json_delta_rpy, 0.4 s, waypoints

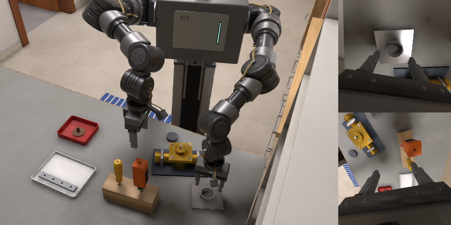R 617 -174 283, 0 0 -100, 97 -23 0, 80. L 639 75 75, -1 0 -100, -21 -98 0, 72. Base. Camera 1359 -41 1094, -73 -4 -69, -9 100 3

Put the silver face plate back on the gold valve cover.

{"right": {"position": {"x": -0.4, "y": 0.0, "z": 0.2}}, "left": {"position": {"x": 1.7, "y": 0.5, "z": -42.6}}, "base": {"forward": -0.1, "left": 0.0, "turn_left": 0.0}}
